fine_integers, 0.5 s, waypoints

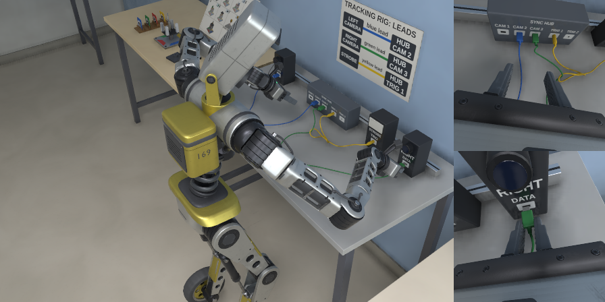R 601 -267 45, 78 0 -63, 1 -100 1, 17. L 488 222 129, 72 -16 -67, -21 -98 0, 54. Base. Camera -531 -1094 1226, 37 68 -64, 86 -51 -6
60086,-26722,4458,28310,145,13584,1687,48790,22192,12890,27812,-2956,12310,5378,0,0,0

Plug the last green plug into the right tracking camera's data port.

61328,-26730,4521,28299,147,13592,5,48792,22196,12889,27815,-2956,12306,5378,0,-1,0
